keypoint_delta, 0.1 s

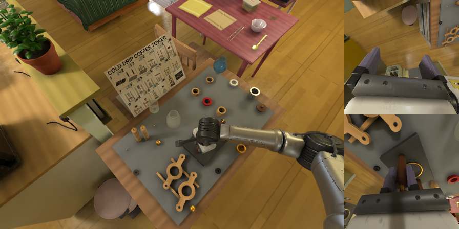R 124 714 210, 0 100 0, -39 0 92, 24. L -525 269 -23, 0 100 0, 97 0 25, 94. Base. Head -15 63. Camera 838, 0 89 45, 100 0 0

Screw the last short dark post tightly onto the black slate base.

R500500501504500485496500514 L500500500 B500500500 E501500
